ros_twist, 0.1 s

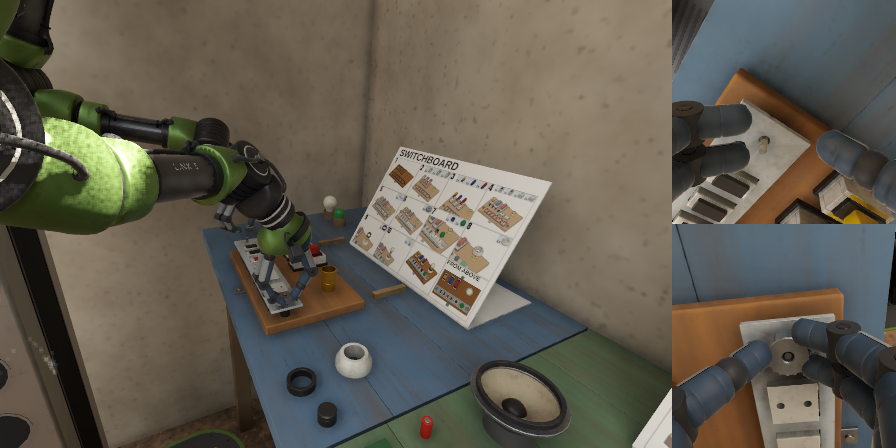R 280 -108 883, -1 0 -100, -100 9 1, 13, tips 0 -16 144, 12 13 145, -12 16 146. L 302 207 892, 0 0 -100, 90 45 0, 34, tips 0 26 130, 12 -25 130, -12 -25 131. Base. Camera 73 -599 1226, 49 79 -36, 85 -52 3

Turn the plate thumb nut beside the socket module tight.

right_twist: {linear: {x: -0.003, y: -0.005, z: 0.010}, angular: {x: 0.01, y: 0.00, z: -0.52}}
right_gripper: {position: 0.000}
right_thumb: {thumb_x: 0.000, thumb_y: 0.000, thumb_z: 0.000}
right_index: {index_x: 0.000, index_y: 0.000, index_z: 0.000}
right_middle: {middle_x: 0.000, middle_y: 0.000, middle_z: 0.000}
left_twist: {linear: {x: 0.000, y: 0.000, z: 0.000}, angular: {x: 0.00, y: 0.00, z: 0.00}}
left_gripper: {position: 0.034}
left_thumb: {thumb_x: 0.000, thumb_y: 0.000, thumb_z: 0.000}
left_index: {index_x: 0.000, index_y: 0.000, index_z: 0.000}
left_middle: {middle_x: 0.000, middle_y: 0.000, middle_z: 0.000}
cmd_vel: {linear: {x: 0.000, y: 0.000}, angular: {z: 0.00}}
